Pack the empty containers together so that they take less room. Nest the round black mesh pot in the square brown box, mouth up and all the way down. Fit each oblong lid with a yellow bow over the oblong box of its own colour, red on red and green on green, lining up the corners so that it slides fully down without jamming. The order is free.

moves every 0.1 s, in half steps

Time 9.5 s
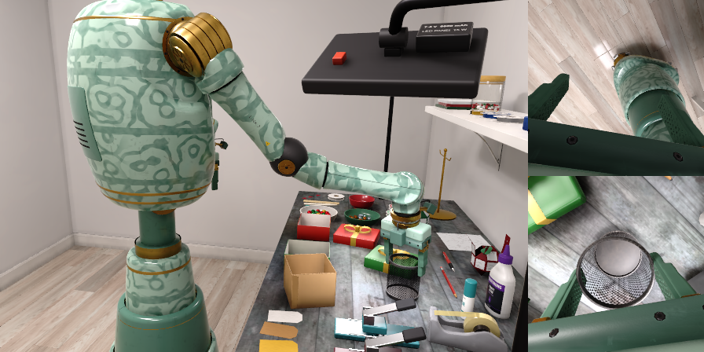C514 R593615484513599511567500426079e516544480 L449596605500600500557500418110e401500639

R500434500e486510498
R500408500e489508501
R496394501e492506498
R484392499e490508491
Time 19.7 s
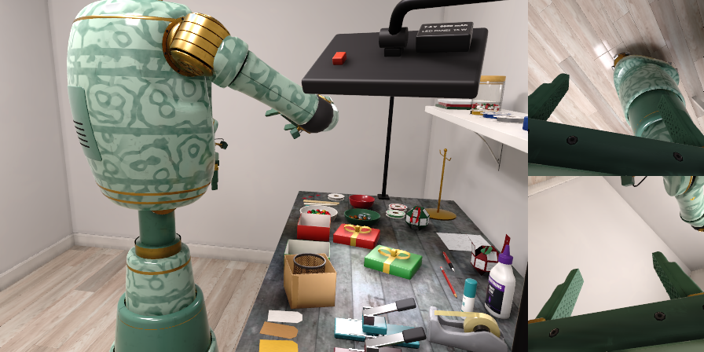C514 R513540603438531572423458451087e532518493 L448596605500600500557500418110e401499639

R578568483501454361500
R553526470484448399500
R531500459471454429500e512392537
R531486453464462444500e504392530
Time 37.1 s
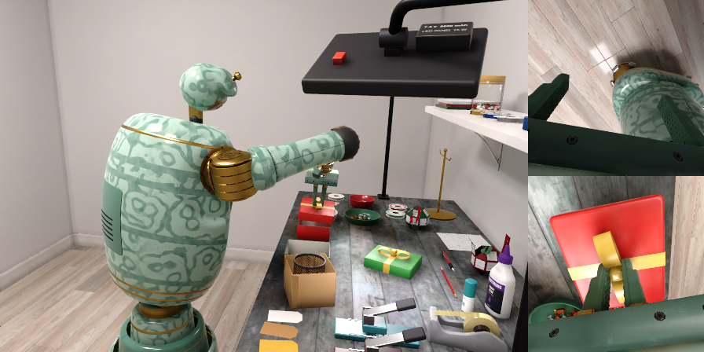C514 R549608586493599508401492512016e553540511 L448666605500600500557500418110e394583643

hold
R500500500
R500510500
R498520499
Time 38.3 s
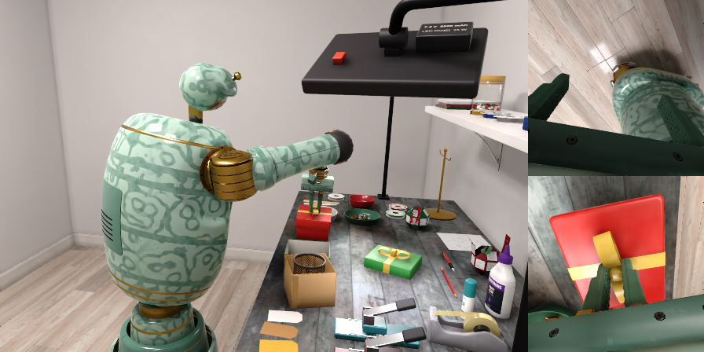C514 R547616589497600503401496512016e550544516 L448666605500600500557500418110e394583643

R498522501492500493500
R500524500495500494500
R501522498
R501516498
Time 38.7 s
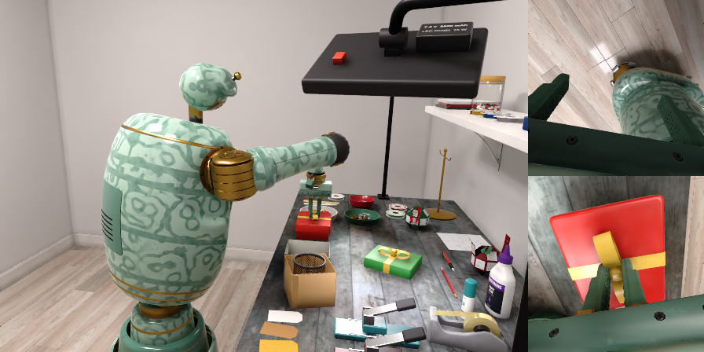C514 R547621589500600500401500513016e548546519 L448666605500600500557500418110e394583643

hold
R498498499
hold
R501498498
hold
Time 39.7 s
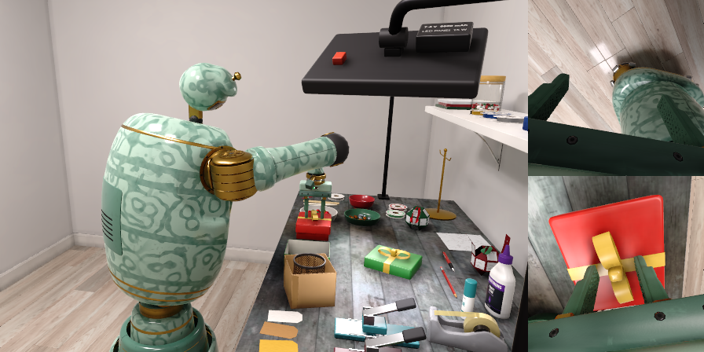C514 R547621589500600499401500513045e548546520 L448666605500600500557500418110e394583643

R500498500
R500494500
R500474500
R501450498
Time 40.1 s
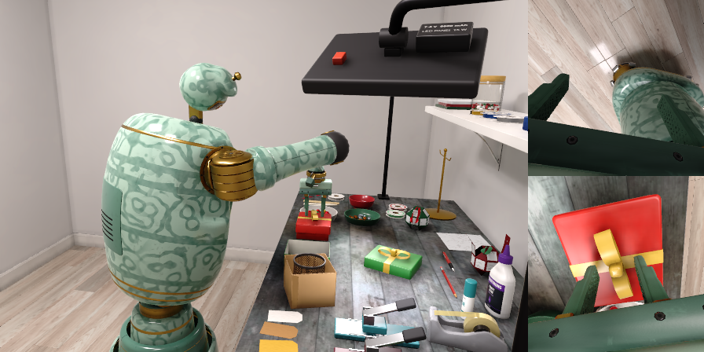C514 R547618589500600500401500513045e548545520 L448666605500600500557500418110e394583643

R504424495502498501500
R510412486502492501500
R529432465500482500500
R544466442498470499500
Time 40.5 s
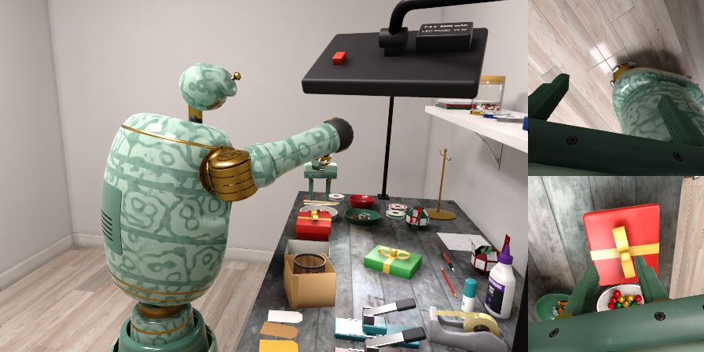C514 R550603586500600501400500506045e549535514 L448666605500600500557500418110e394583643

R556490431499464502500
R558498429499464502500
R556500429500464500500
R556500429498464499500
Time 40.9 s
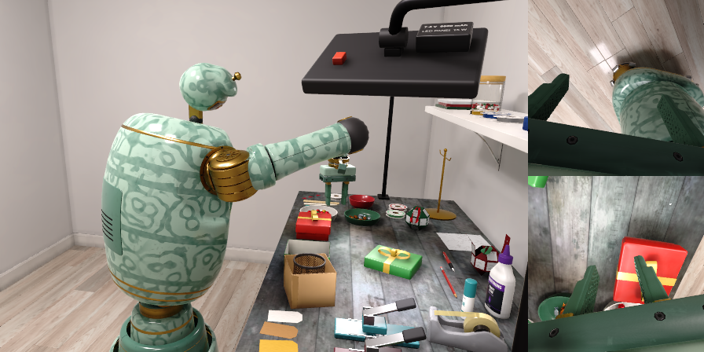C514 R562602571499600501402499480045e556534500 L448666605500600500557500418110e394583643

R556500429498464499500
R556502429500464500500
R556502429500464500500
R556500429498464499500
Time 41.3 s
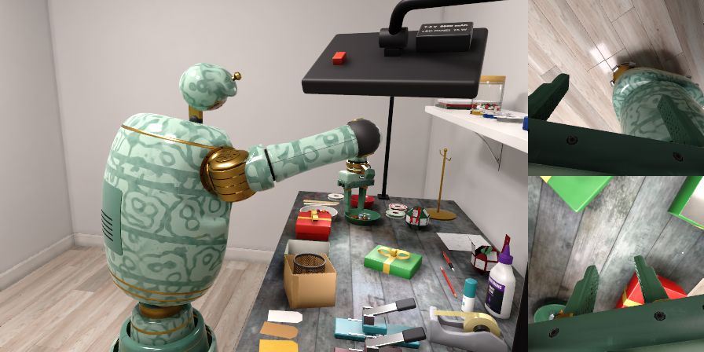C514 R576603554499600500413500451045e559533487 L448666605500600500557500418110e394583643

R556500429498464499500
R556500431500464500500
R558500429500464500500
R558500429498464499500
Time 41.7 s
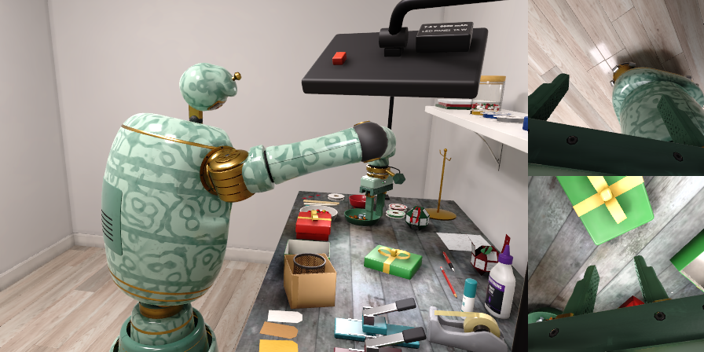C514 R588603540499600500429500430045e560534476 L448666605500600500557500418110e394583643

R556506431498464499500
R553514434500466500500
R542534448500472500500
R527550464498482499500
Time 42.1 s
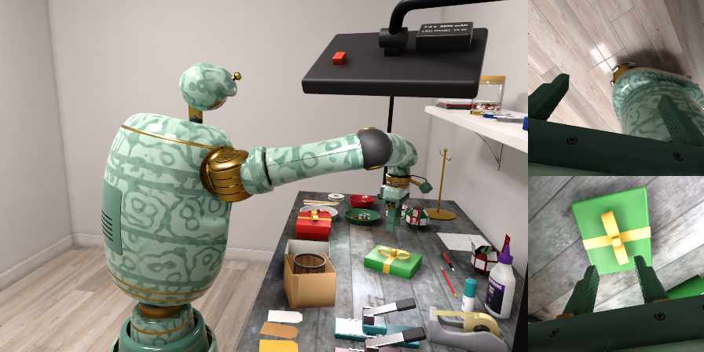C514 R598608528499600500446499416045e561536469 L448666605500600500557500418110e394583643

R511548482499490498500
R504534493
R501516498
hold
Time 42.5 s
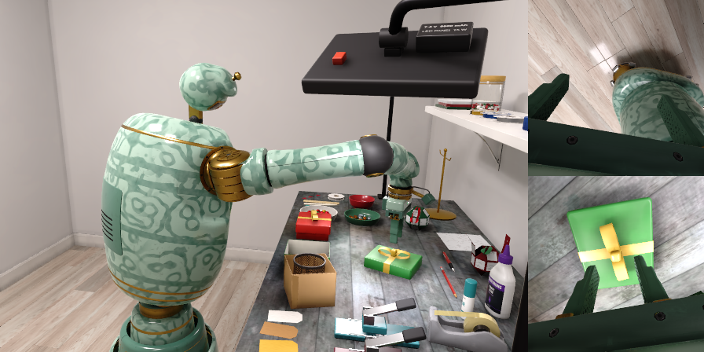C514 R600615526500600499448499414045e562540468 L448666605500600500557500418110e394583643

hold
R498520501
R498540499
R500548500
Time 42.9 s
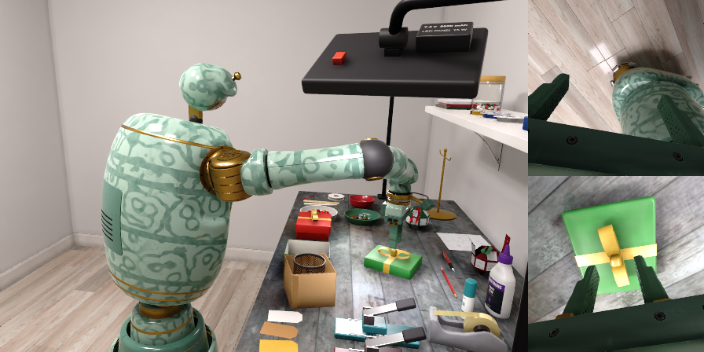C514 R600620526500600499448499414045e562543469 L448666605500600500557500418110e394583643

R500542500
R498534499
R498524499
R498512499
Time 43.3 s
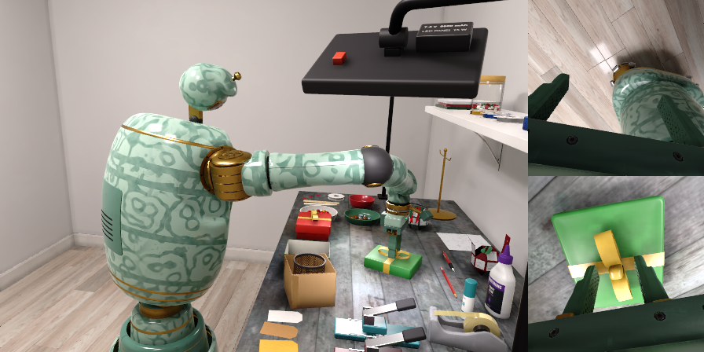C514 R599627526500600499448499414045e562547470 L448666605500600500557500418110e394583643

hold
hold
R500498500500500500460
R500500500500500500460
R498500499500500500460e501496504
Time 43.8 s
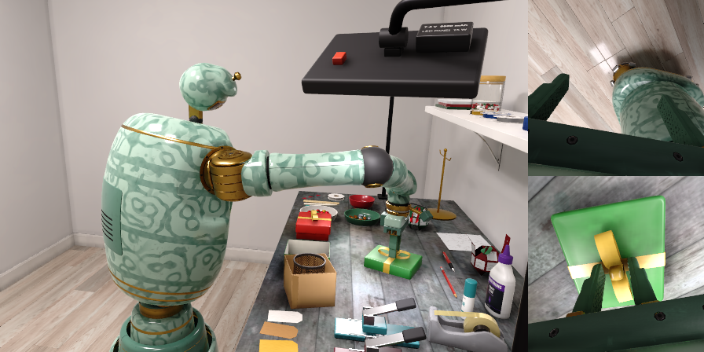C514 R599627526500600499448499414018e563547470 L448666605500600500557500418110e394583643

R498498499500500500482e499494502
Re499496502
hold
R501500498
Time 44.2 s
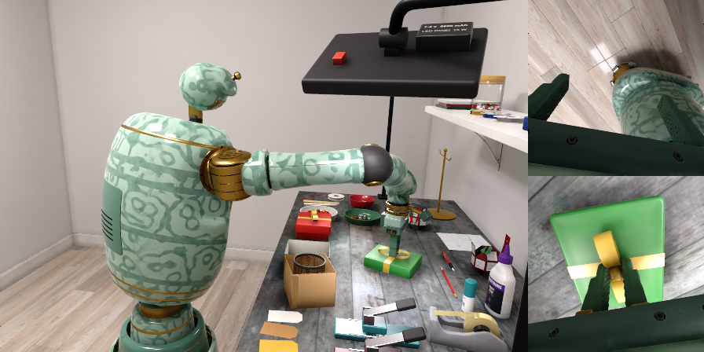C514 R599627526500600499448499414017e562546470 L449666605500600500557500418110e394583643

hold
hold
hold
hold
R498476499
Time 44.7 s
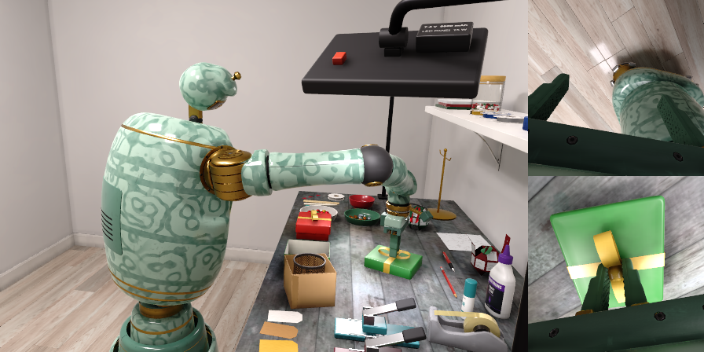C514 R599627526500600499448499414017e562546470 L448666605500600500557500418110e394583643

R498450499
R496422499
R490410499499498502500
R462418501499492504500
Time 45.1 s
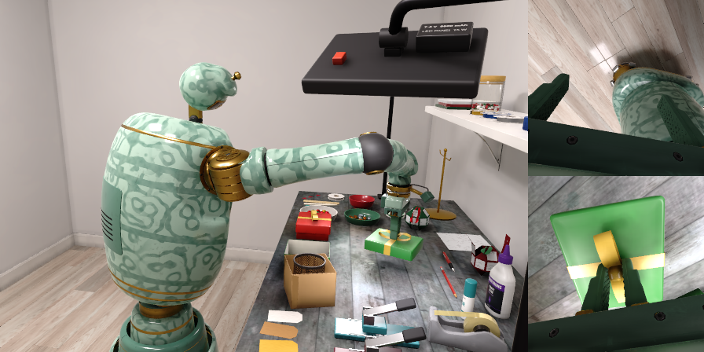C514 R598611526500600500449499414017e561539468 L448666605500600500557500418110e394583643

R432440503497486503500
R409468505497482503500
R398490506498478506500
R394498505498478506500
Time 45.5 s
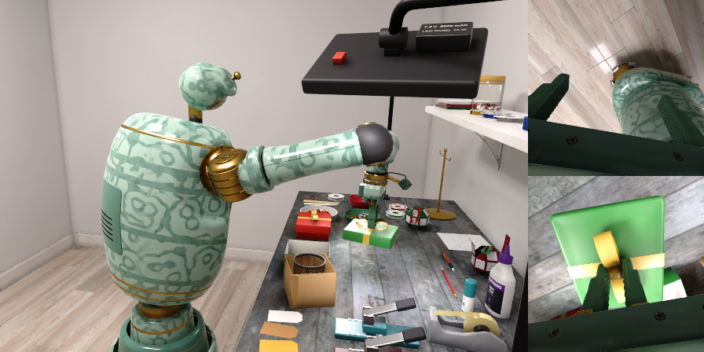C514 R579605527497600498462497408017e559533462 L448666605500600500557500418110e394583643

R394498505498478506500
R393500504498478506500
R393500504498476508500e496488505
R394500505498476508500
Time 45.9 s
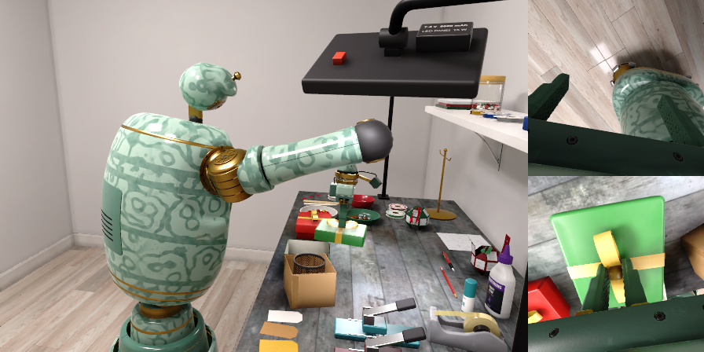C514 R557605528495600496478494403017e558531460 L448666605500600500557500418110e394583643

R396500505498478506500
R407500504499482504500
R422504502499484504500
R449512504499490504500
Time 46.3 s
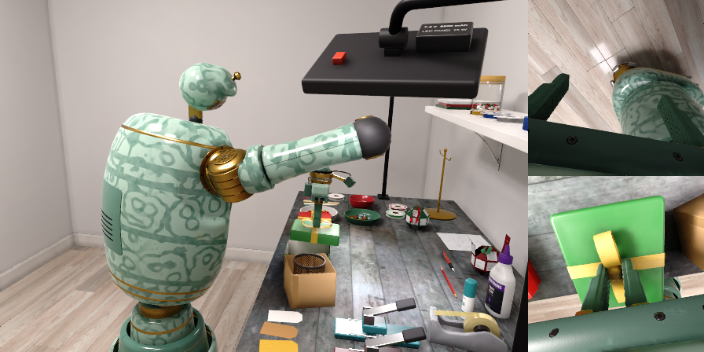C514 R539606528493600494491493401017e558530464 L448666605500600500557500418110e394583643

R472518502499494504500
R489514501
hold
hold
hold
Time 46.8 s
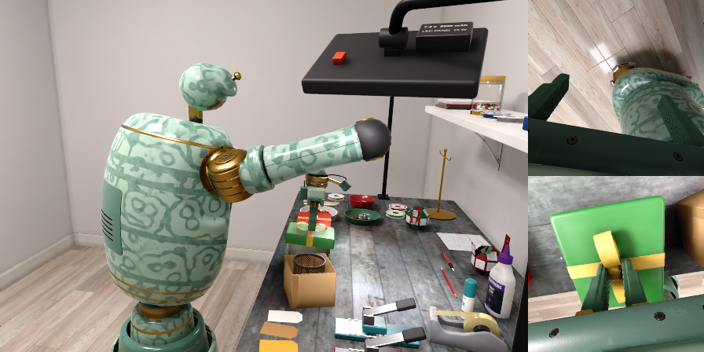C514 R537608528492599493492492401017e559531466 L448666605500600500557500418110e394583643

R500510500
R500522500
R500524500
R499518498
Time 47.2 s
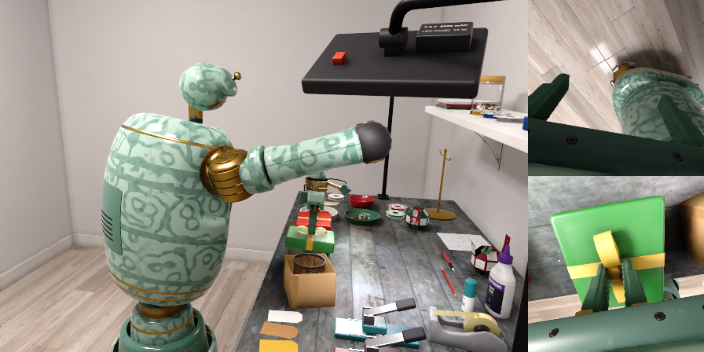C514 R537612529492599493492492401017e560533467 L448666605500600500557500418110e394583643

R490508491
R481504486501500498500
R484506489503500497500
R491510495506500495500
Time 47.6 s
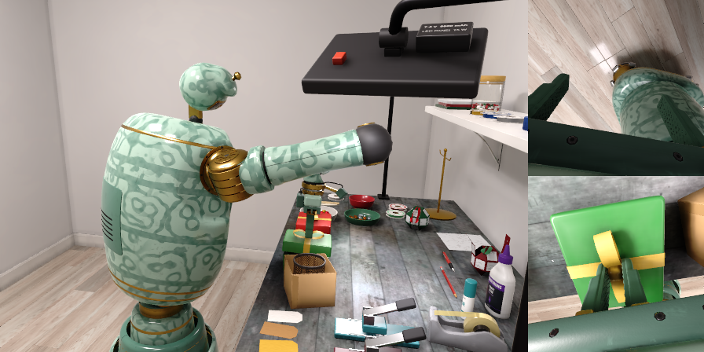C514 R535614527493600494492493401017e560534466 L448666605500600500557500418110e394583643

R497516497506502493500
R497520497507500492500
R497522497506500493500
R498522499504500495500
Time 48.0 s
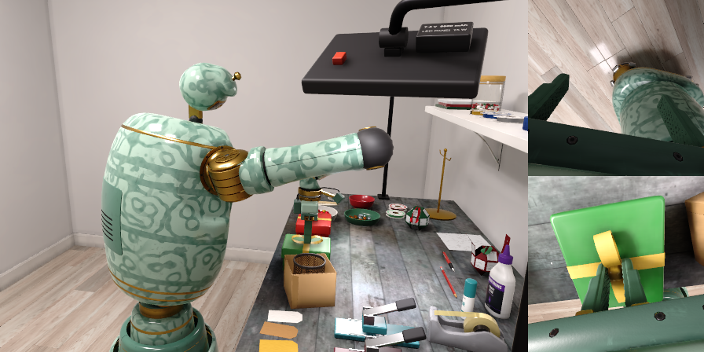C514 R534617526498600498492498400017e560536465 L448666605500600500557500418110e394583643

R500520500
R500516500
hold
R500498500
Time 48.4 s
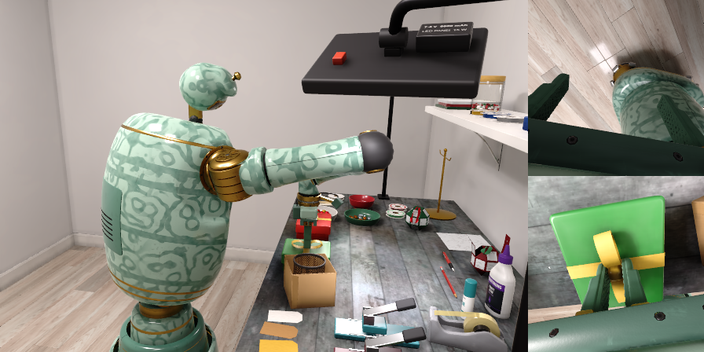C514 R534621526499600499492499400017e561538466 L448666605500600500557500418110e394583643

hold
hold
hold
R501498498501500498528
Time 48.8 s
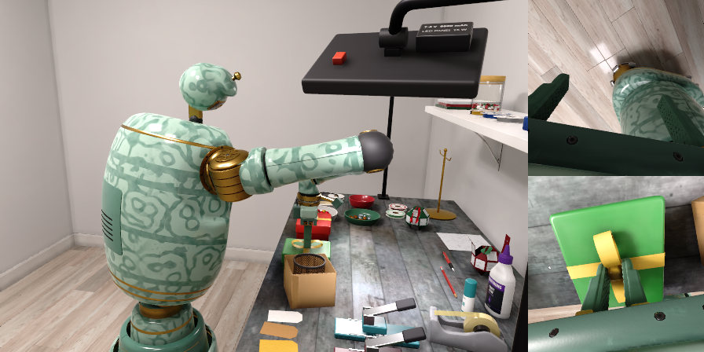C514 R534621526500600499491499400018e561538466 L448666605500600500557500418110e394583643

hold
R498500499
R498500499
R498488499
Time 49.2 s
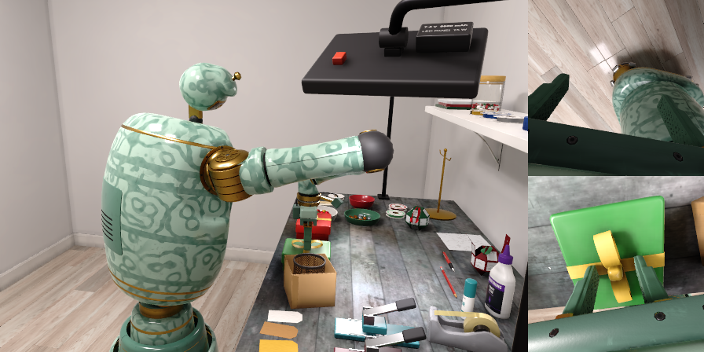C514 R534621526500600499491499400045e561537466 L448666605500600500557500418110e394583643

R500464500
R501438498
R501416496499500502500e483452474
R509408484e477452458
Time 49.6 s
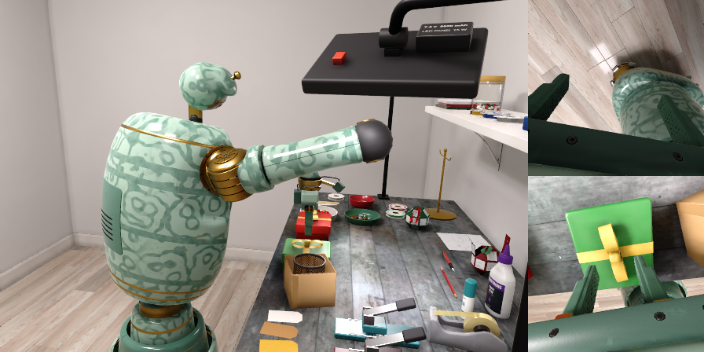C514 R535606526500600499491499400045e559531462 L449666605500600500557500418110e394583643

R522410467e472462438
R530426455e471478429
R530438455
R524456459
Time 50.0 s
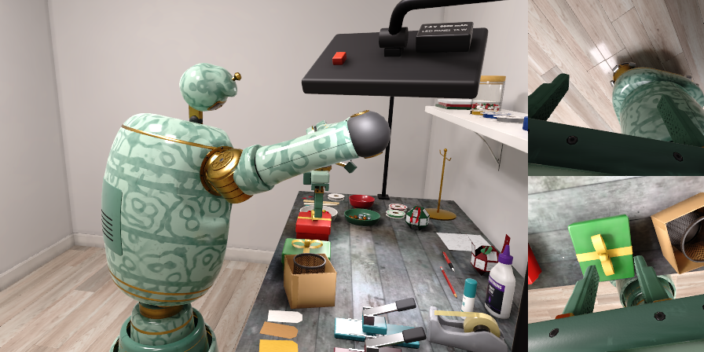C514 R540592517499600500491500400045e553526448 L448666605500600500557500418110e394583643

R519470470
R511482482
hold
hold
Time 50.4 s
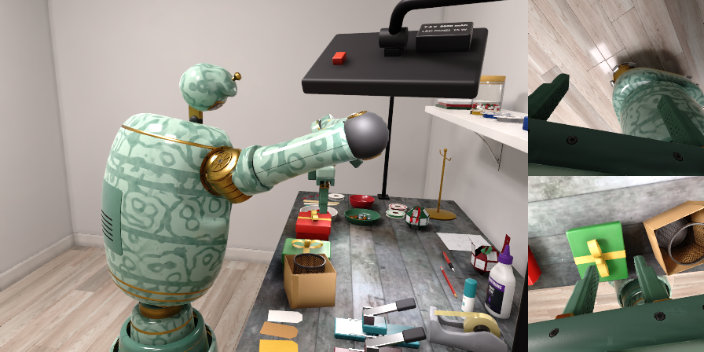C514 R543588514499600499492499400045e550525443 L448666605500600500557500418110e394583643

hold
hold
hold
hold
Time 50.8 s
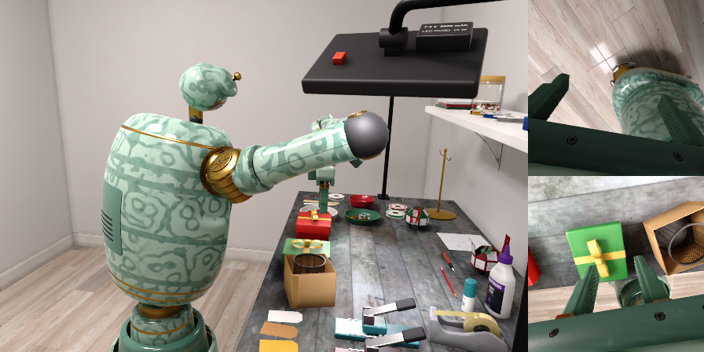C514 R543588514499600499491499400045e551525443 L448666605500600500557500418110e394583643

hold
hold
hold
hold
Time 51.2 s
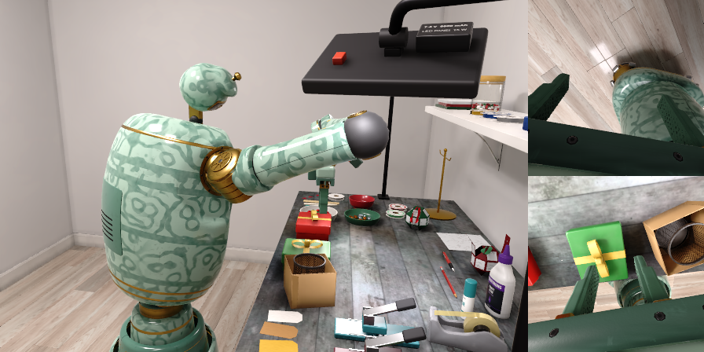C514 R543588514499600499491499400045e551525443 L448666605500600500557500418110e394583643

done
